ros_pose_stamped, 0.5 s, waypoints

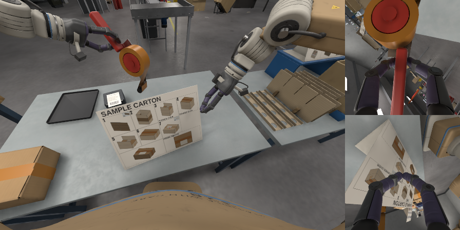R 392 -117 252, -18 45 -87, -96 13 26, 0, tips 0 -7 147, 0 7 147. L 584 221 408, 60 -65 -46, 23 69 -68, 15, tips 0 15 145, 0 -17 147. Base. Head 0 52. Camera 100 3 589, 61 0 -79, 0 -100 0
right_pose: {position: {x: 0.3925, y: -0.1174, z: 0.2516}, orientation: {x: -0.617, y: 0.746, z: 0.238, w: 0.077}}
right_gripper: {position: 0.0000}
right_thumb: {thumb_x: 0.0000, thumb_y: -0.0073, thumb_z: 0.1468}
right_index: {index_x: 0.0000, index_y: 0.0071, index_z: 0.1473}
left_pose: {position: {x: 0.5835, y: 0.2207, z: 0.4081}, orientation: {x: -0.020, y: 0.855, z: -0.391, w: 0.340}}
left_gripper: {position: 0.0149}
left_thumb: {thumb_x: 0.0000, thumb_y: 0.0147, thumb_z: 0.1449}
left_index: {index_x: 0.0000, index_y: -0.0167, index_z: 0.1466}
base: {forward: 0.0000, left: 0.0000, turn_left: 0.000}
head: {pan: -0.001, tilt: 0.908}

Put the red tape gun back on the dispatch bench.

right_pose: {position: {x: 0.3932, y: -0.1187, z: 0.2511}, orientation: {x: -0.617, y: 0.746, z: 0.238, w: 0.077}}
right_thumb: {thumb_x: 0.0000, thumb_y: -0.0033, thumb_z: 0.1444}
right_index: {index_x: 0.0000, index_y: 0.0004, index_z: 0.1444}
left_pose: {position: {x: 0.5840, y: 0.2194, z: 0.4087}, orientation: {x: -0.022, y: 0.854, z: -0.394, w: 0.339}}
left_gripper: {position: 0.0000}
left_thumb: {thumb_x: 0.0000, thumb_y: -0.0114, thumb_z: 0.1309}
left_index: {index_x: 0.0000, index_y: 0.0271, index_z: 0.1157}
base: {forward: 0.0632, left: -0.1374, turn_left: -0.268}
head: {pan: -0.004, tilt: 0.909}
